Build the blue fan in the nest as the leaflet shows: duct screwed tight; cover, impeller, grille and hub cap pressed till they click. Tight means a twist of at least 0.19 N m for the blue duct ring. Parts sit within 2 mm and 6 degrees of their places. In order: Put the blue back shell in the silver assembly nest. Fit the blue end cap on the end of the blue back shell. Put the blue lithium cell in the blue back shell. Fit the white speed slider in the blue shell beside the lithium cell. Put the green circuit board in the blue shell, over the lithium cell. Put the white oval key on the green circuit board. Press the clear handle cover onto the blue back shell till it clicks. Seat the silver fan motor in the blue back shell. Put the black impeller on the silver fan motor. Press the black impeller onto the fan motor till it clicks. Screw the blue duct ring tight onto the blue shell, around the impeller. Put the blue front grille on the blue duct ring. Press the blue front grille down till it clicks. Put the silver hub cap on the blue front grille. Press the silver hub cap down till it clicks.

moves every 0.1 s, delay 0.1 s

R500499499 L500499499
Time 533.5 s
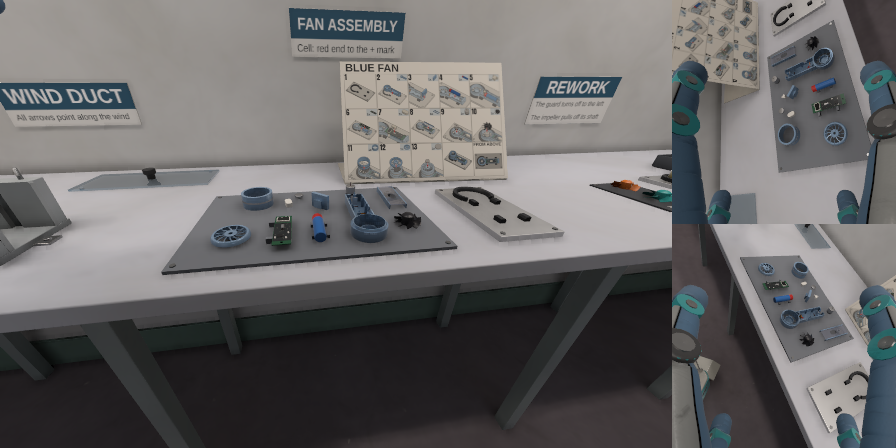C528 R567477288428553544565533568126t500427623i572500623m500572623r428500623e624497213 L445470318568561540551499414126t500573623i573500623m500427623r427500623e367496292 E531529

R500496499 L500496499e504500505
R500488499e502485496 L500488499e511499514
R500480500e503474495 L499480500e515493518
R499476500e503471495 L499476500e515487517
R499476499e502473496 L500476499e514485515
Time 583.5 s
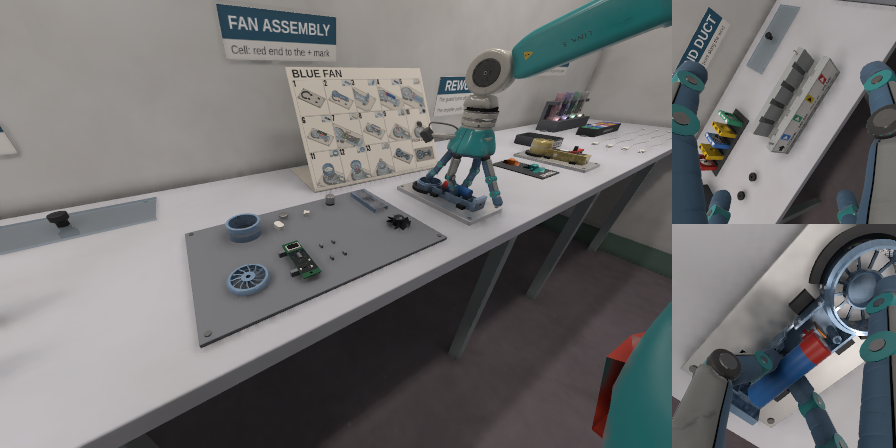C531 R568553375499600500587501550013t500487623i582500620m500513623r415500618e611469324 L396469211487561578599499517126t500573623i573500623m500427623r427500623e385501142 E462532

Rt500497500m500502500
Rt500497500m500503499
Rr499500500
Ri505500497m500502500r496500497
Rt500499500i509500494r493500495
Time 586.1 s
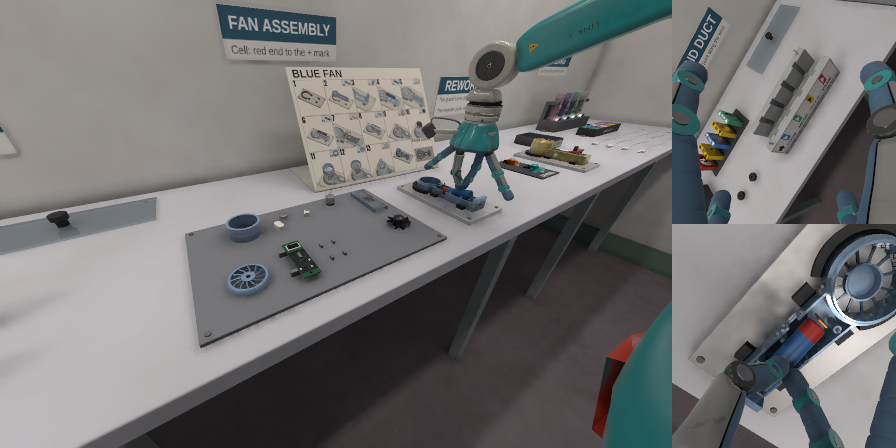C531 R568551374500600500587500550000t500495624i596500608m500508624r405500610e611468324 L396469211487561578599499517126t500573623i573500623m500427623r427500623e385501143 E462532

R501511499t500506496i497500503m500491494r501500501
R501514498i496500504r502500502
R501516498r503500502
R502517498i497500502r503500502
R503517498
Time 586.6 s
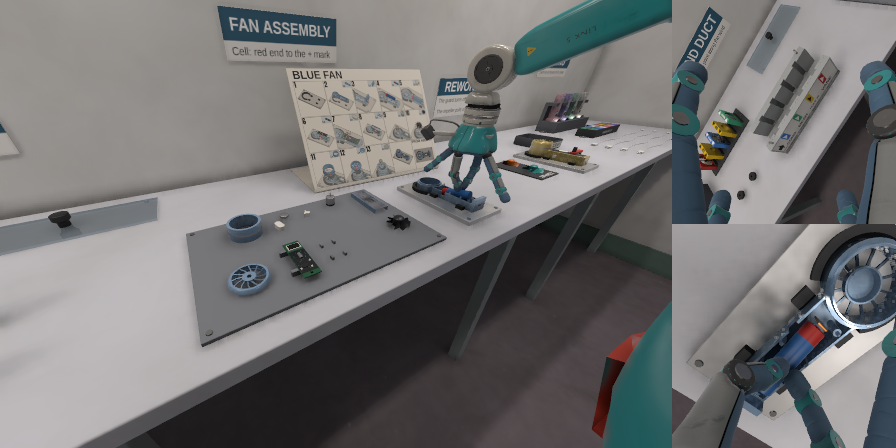C531 R568552375499600501587500550002t500496622i593500612m500511624r408500612e611469325 L396470211487561578599498517126t500573623i573500623m500427623r427500623e385501143 E462532

Ri498500502r504500503
Ri496500503r504500503
hold
Ri498500502r503500502
R504516498
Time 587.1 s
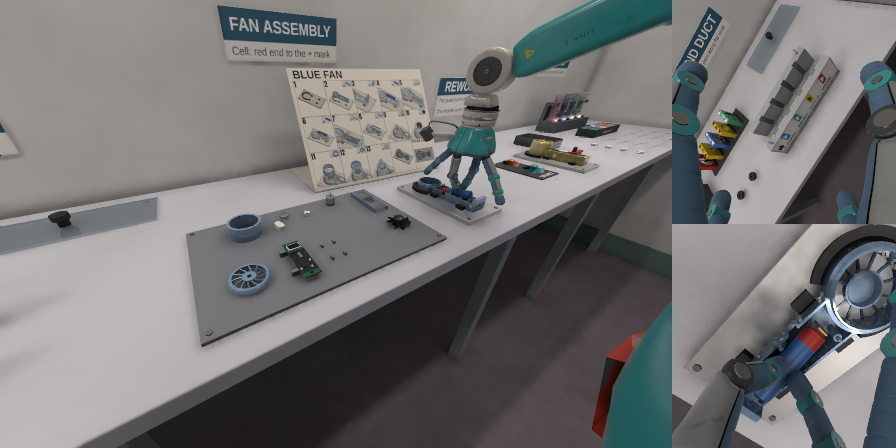C531 R567552375499600501587500550003t500495623i588500615m500512625r413500615e611469325 L396470211487561578599498517126t500573623i573500623m500427623r427500623e385501143 E462532

R504518498i499500500
R504520498i501500499
R504522497
R504523497i499500501
hold
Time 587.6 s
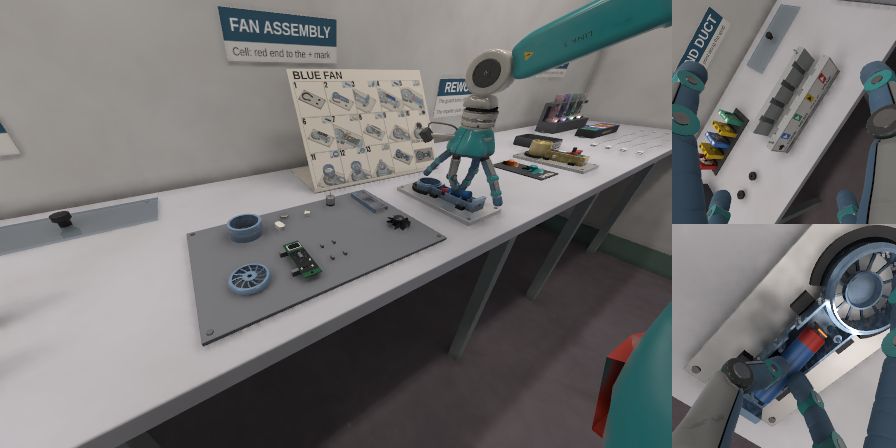C531 R567553375499600502587500550004t500495623i589500614m500513624r414500616e611470325 L396470211487561578599498517126t500573623i573500623m500427623r427500623e385501143 E462532

hold
R504517498i499500500
R503513500i501500499
R502510501
R501508501i499500500
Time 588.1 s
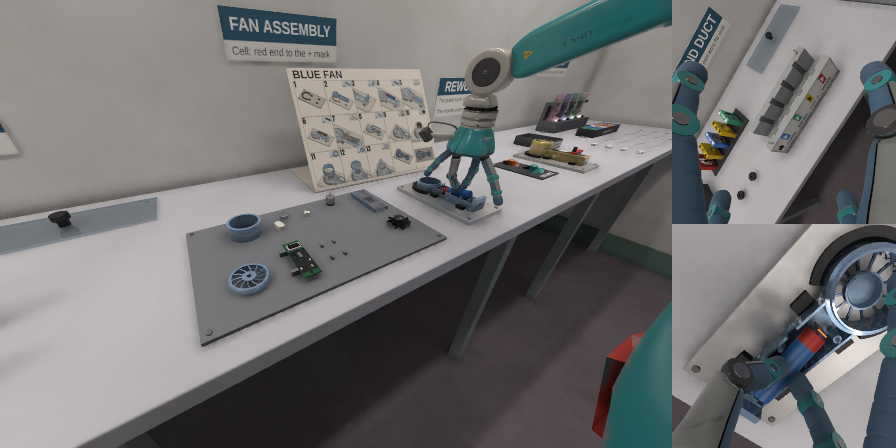C531 R567552375500600501587500550004t500495623i587500615m500512624r414500616e611469325 L396470211487561578599498517126t500573623i573500623m500427623r427500623e385501143 E462532

R500507502
R499508503
hold
Ri501500500
hold
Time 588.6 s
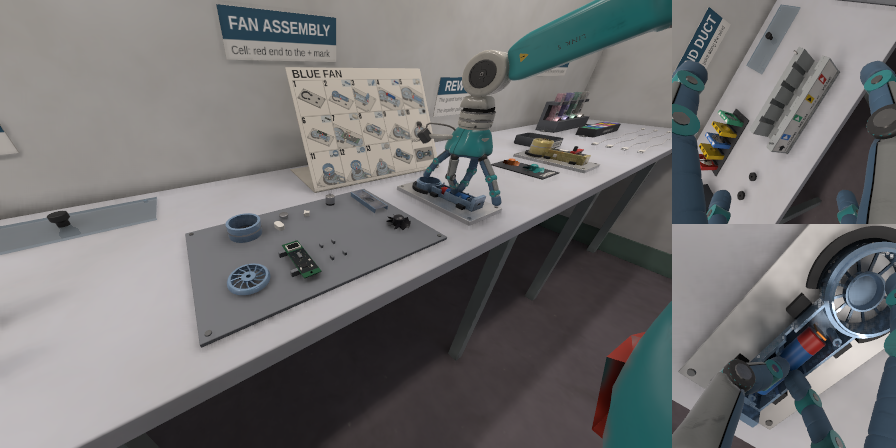C531 R567553376500600500587500550001t500496623i587500616m500510624r414500616e610471325 L396469211487561578599499517126t500573623i573500623m500427623r427500623e385501143 E462532

hold
R500499500t500504498i501500500m500490495r499500499
R500496500t500498499i504500497m500496497r495500497
R500494500t500491500i508500494m500503499r491500494
R499493500t500489501i508500493m500508501r491500493
R500493500
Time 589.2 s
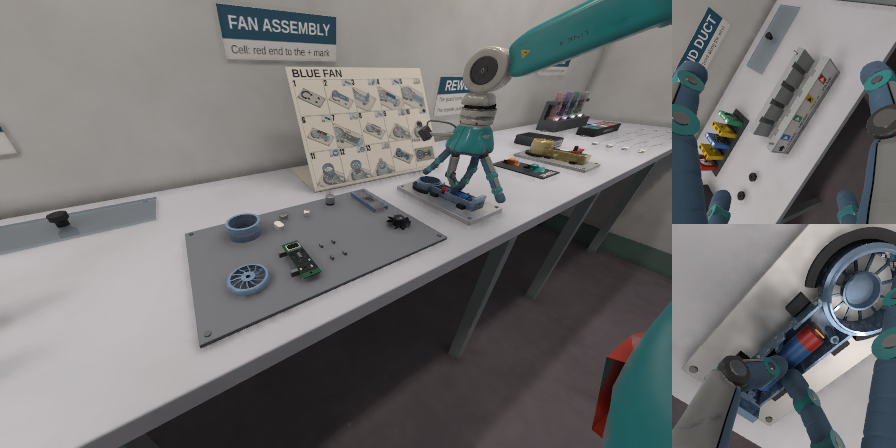C531 R567552376500600500587500550007t500490622i592500613m500510622r407500611e610469325 L396469211487561578599499517126t500573623i573500623m500427623r427500623e385501142 E462532

R500495500i503500497m500505501
Ri503500497
R500498499
Ri503500497
hold
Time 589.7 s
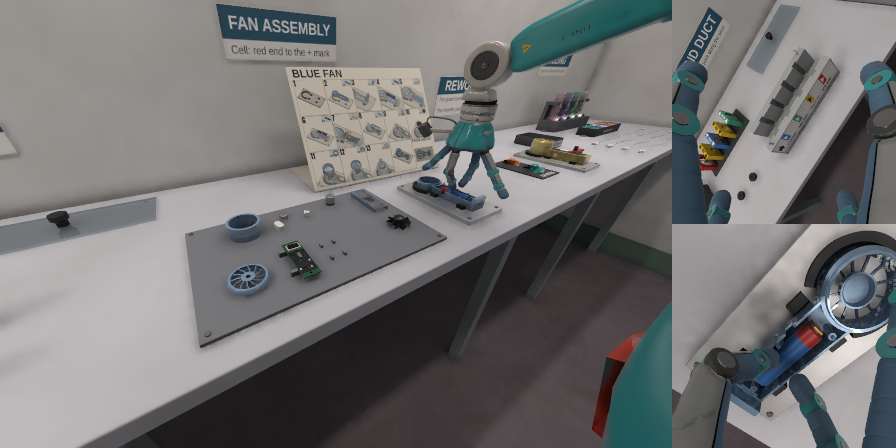C531 R567550375500600500587500550016t500486623i592500612m500515623r405500610e610469325 L396469211487561578599499517126t500573623i573500623m500427623r427500623e385501142 E462532

R501499500t500499500
Rt500491503m500509503
Rt500473506m500527506
Rt500455503m500546503
Rt500453498m500550498
Rt500465494m500537494
hold
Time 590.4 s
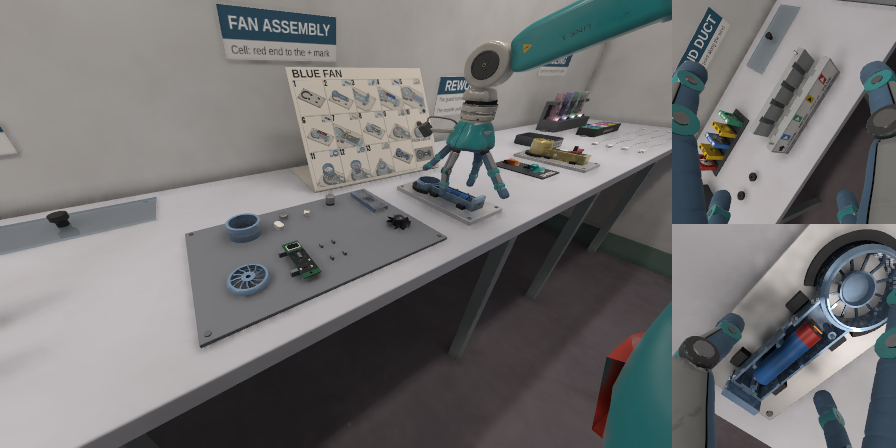C531 R567550376500600500587500550107t500439627i592500612m500559628r405500610e610469325 L396469211487561578599499517126t500573623i573500623m500427623r427500623e385501142 E462532

hold
hold
hold
R499494500t500505500i504500496m500496500
R498487499t500513500m500488500
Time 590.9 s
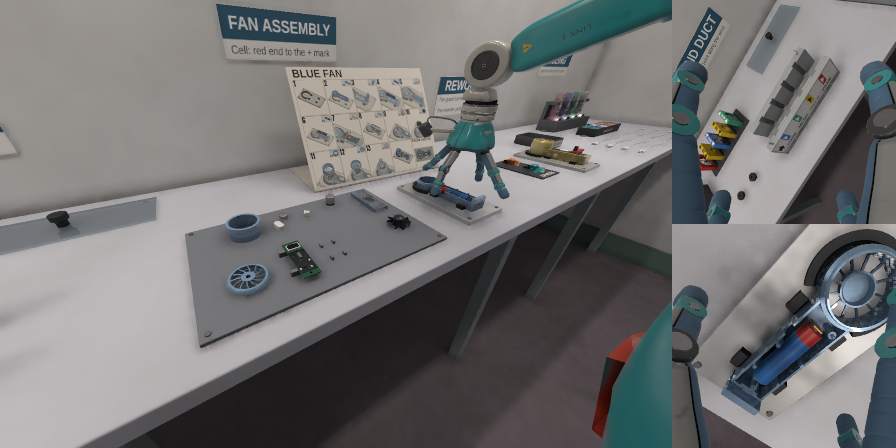C531 R567550376500600500587500550126t500427623i592500612m500572623r405500610e610469324 L396469211487561578599499517126t500573623i573500623m500427623r427500623e385501142 E462532

R494479498501498500500m500488500
R489475497503496500500t500510500m500489500
R484476496509494500500t500507500m500489500
R481479495515493500500t500505500m500489500
R479483494517492500500t500505500m500489500
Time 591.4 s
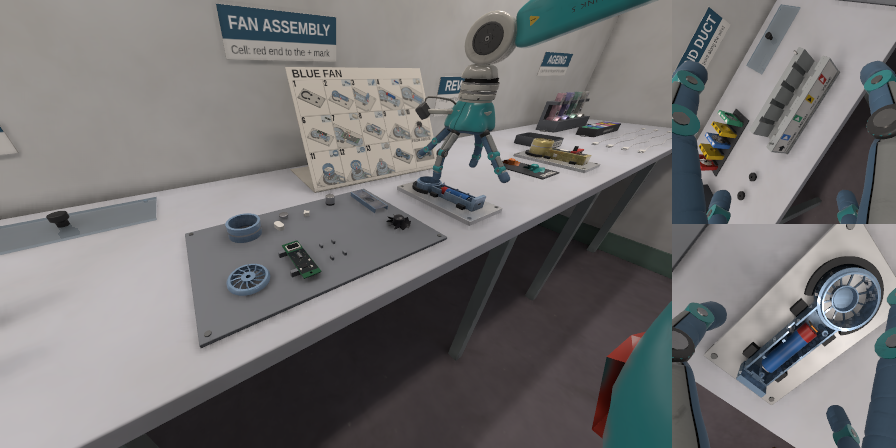C531 R561540375500600509583495555099t500443623i592500612m500556623r405500610e612462322 L396469211487562578599499517126t500573623i573500623m500427623r427500623e385501142 E462532

R479486494517492500500t500505500m500489500
R478489494517492500500t500507500m500489496
R476490493517491501500t500508500m500488493
R473491493515490501500t500508500m500488490
R471492493512489500500t500508498m500488491
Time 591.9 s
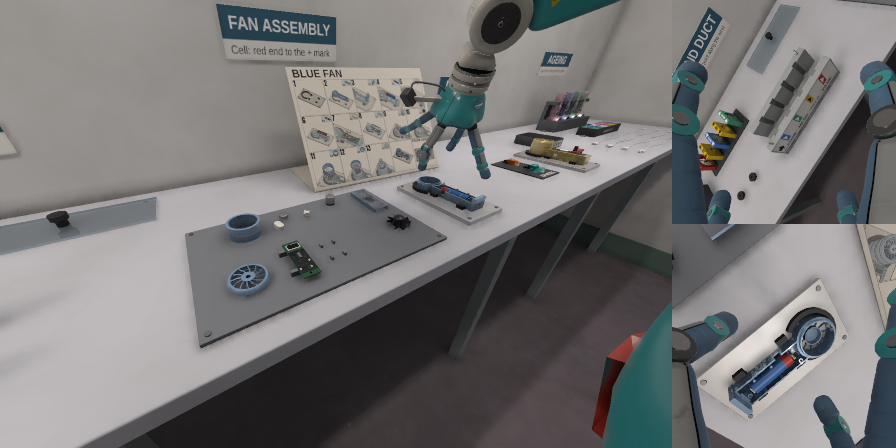C531 R549533372496592540574476563072t500452623i592500612m500538619r405500610e613461321 L396469211487561578599499517126t500573623i573500623m500427623r427500623e385501142 E462532

R469493493507488500500t500507496m500489494
R469494494503488499500t500509493m500489497
R469496494501489499500t500511490m500490499
R469498493500489499500t500513491m500487499
R468499493500488498500m500494499e482512514 Le499501500
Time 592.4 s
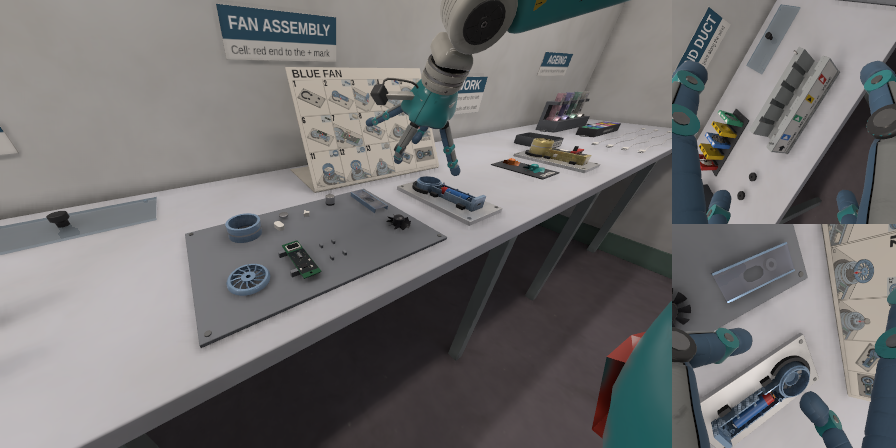C531 R532531369487588547559469574042t500467615i592500612m500523612r405500610e606468328 L396469211487561578599499517126t500573623i573500623m500427623r427500623e385501142 E462532

R468500494501488498500t500507498m500494500
R469501494501489499500t500505500m500496500
R469503493501489499500t500505500
R470504493501489498500t500506500
R470506493499489498500t500506500
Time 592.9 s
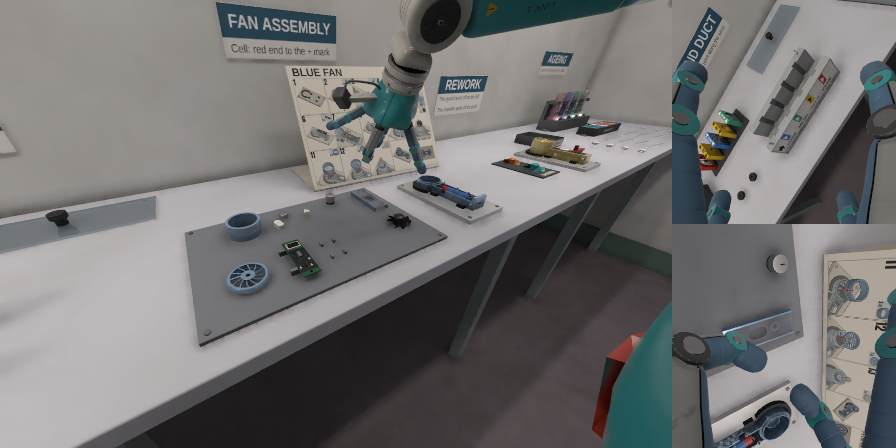C531 R515531366480587544541466585024t500477611i592500612m500515611r405500610e595475334 L396469211487561578599499517126t500573623i573500623m500427623r427500623e385500142 E462532

R469507494496489496500t500505500
R470509495492489494500t500505500
R473510496489490492500t500501500m500499500
R476511496487491490500t500502498i503500497m500496497r499500499
R478512496486492490500t500502500i504500496m500499500
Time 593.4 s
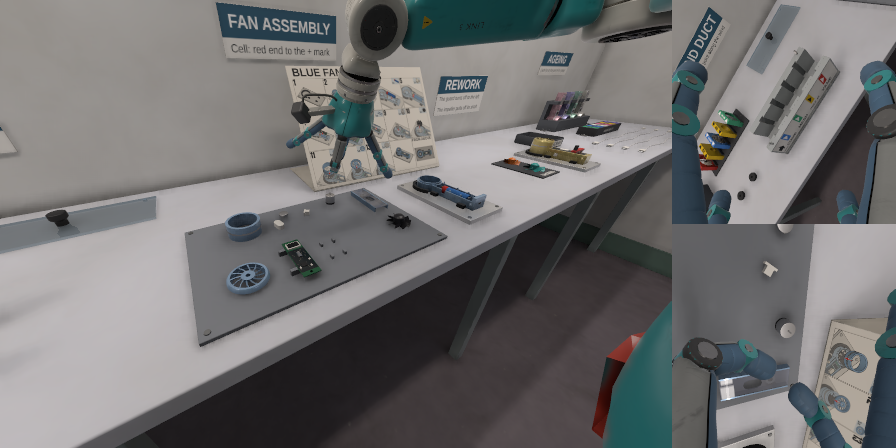C531 R499537363483594529520475595016t500484611i592500612m500514611r405500610e578481340 L396469211487561578599499517126t500573623i573500623m500427623r427500623e385500142 E462532

R479513496485493490500t500503499i504500497m500497498
R480516497486493490500t500505498i501500499m500494497r501500501
R482520497487493491500t500501500i503500497m500502501r498500498
R486524497492495494500i503500498
R490525498496496497500
